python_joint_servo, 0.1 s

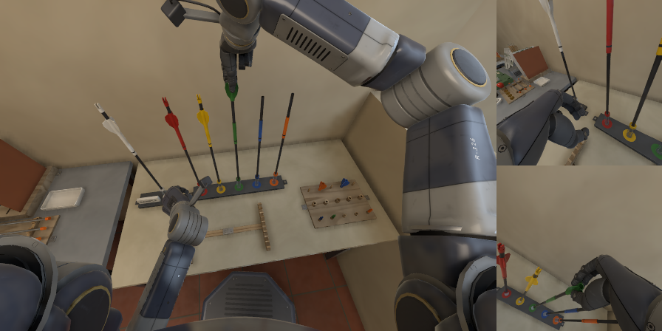R joints 5 106 -72 74 69 -90 56, 544 61 534, 1 3 -100, 98 19 2, 4, tips 15 35 124, 24 54 125, 6 53 126, -10 43 56, -22 42 51. L joints -1 -20 -19 125 -47 -74 90, 386 214 217, 45 -10 -89, -42 -90 -11, 22, tips 16 -28 125, 24 -66 125, 7 -65 126, -10 -40 66, -21 -39 60. Torso joints 638. Base. Camera 106 3 790, 59 2 -81, 4 -100 0
right.servo_j([0.095, 1.848, -1.255, 1.288, 1.201, -1.569, 0.984])
right.gripper.move(0.004)
right.move_thumb(0.015, 0.035, 0.124)
right.move_index(0.024, 0.054, 0.125)
right.move_middle(0.006, 0.053, 0.126)
right.move_ring(-0.010, 0.043, 0.056)
right.move_little(-0.022, 0.042, 0.051)
left.servo_j([-0.014, -0.357, -0.326, 2.177, -0.816, -1.291, 1.564])
left.gripper.move(0.022)
left.move_thumb(0.016, -0.028, 0.125)
left.move_index(0.024, -0.066, 0.125)
left.move_middle(0.007, -0.065, 0.126)
left.move_ring(-0.010, -0.040, 0.066)
left.move_little(-0.021, -0.039, 0.060)
torso.move(0.638)
base.move(0.000, 0.000, 0.000)

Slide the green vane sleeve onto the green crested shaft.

right.servo_j([0.101, 1.848, -1.275, 1.301, 1.209, -1.552, 0.996])
right.gripper.move(0.000)
right.move_thumb(0.015, 0.042, 0.122)
right.move_index(0.023, 0.050, 0.124)
right.move_middle(0.006, 0.049, 0.124)
right.move_ring(-0.010, 0.042, 0.056)
left.servo_j([-0.014, -0.358, -0.326, 2.176, -0.816, -1.289, 1.565])
left.gripper.move(0.023)
left.move_middle(0.006, -0.066, 0.126)
left.move_little(-0.021, -0.039, 0.059)
